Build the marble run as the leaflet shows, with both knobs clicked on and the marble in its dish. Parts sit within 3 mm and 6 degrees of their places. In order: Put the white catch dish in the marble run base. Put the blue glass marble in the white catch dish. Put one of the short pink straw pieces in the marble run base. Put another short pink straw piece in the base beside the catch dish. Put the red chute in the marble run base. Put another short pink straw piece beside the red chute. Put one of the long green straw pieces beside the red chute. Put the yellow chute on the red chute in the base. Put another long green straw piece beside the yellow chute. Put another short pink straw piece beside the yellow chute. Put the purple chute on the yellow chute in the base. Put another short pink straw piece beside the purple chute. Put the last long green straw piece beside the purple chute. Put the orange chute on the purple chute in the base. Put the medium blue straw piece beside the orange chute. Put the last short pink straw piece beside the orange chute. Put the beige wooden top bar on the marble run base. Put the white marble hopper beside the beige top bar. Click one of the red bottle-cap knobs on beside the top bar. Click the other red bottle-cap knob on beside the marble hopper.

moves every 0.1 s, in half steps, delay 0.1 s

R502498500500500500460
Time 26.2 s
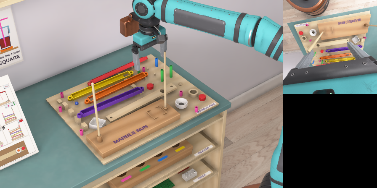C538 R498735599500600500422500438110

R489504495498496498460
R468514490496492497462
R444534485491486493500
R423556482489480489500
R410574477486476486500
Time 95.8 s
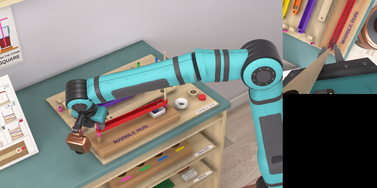C538 R449774560514591538594500466026

R504480499
R504456499
R502428498
R501406494
R498396482
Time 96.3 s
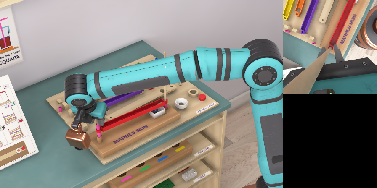C538 R449765560514591538594500466026

R491394463
R478392454
R462386459
R448378473
R439374484
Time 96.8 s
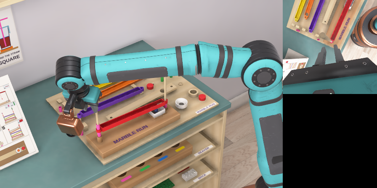C538 R444744553513591538594500466026

R443376497500500500503
R460382515
R487400540500502500500
R521422568
R552448590
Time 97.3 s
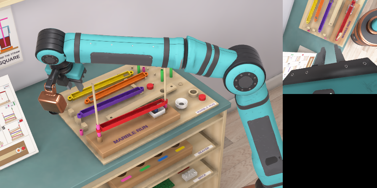C538 R437724555514592538594500466029

R574470605
R587484612
R593494613
R595496613
R595496613
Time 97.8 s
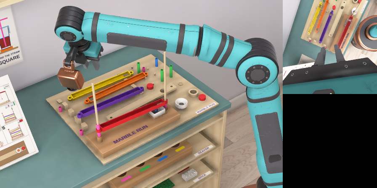C538 R451720576514592538594500466029

R595496613
R596496615502502500500
R596498615
R596498615
R595504613
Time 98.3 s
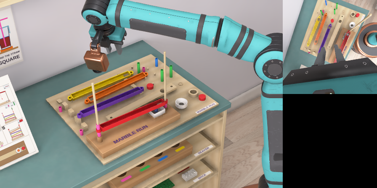C538 R471720600514592538594500465029

R595512613
R591526611
R589540609
R582556606500502500500
R576572601
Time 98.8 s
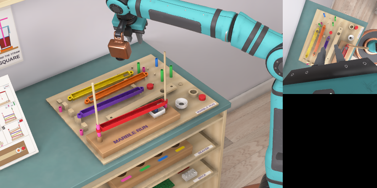C538 R487724620514592538594500465029

R567588594
R560600585
R553610578
R548616572
R543620569
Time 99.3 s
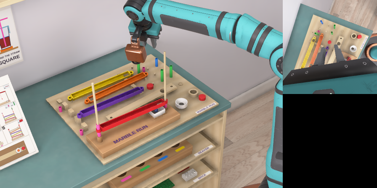C538 R499742637515592537593500464029

R543622567
R541622565502502500500
R541620563
R536608556
R530586546
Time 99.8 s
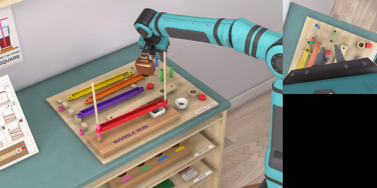C538 R507767651515591538593500463029

R522558531
hold
R507512507
hold
R502500500
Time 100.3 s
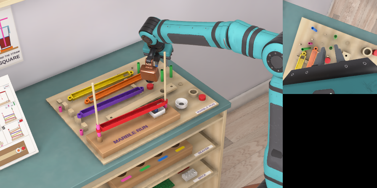C538 R510776656515591538593500463029

hold
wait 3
R502518498
R502538498
R502552498
R502552498
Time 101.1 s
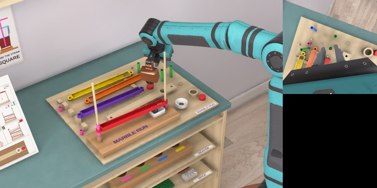C538 R510780656515591538593500463029

R501548496
R501540496
R500526498
hold
hold
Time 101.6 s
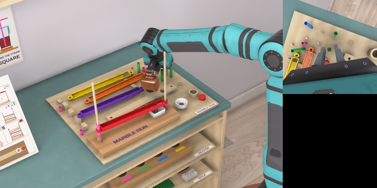C538 R510789655515591538593500463029

hold
R502498500500500502479
hold
hold
R502498500500500500500
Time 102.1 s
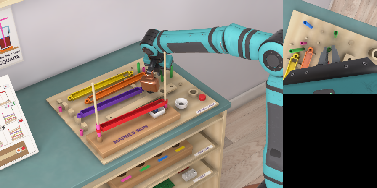C538 R510789656515591538593500463013

hold
R502498498500500500495
hold
hold
hold
hold
R500498500500500500504
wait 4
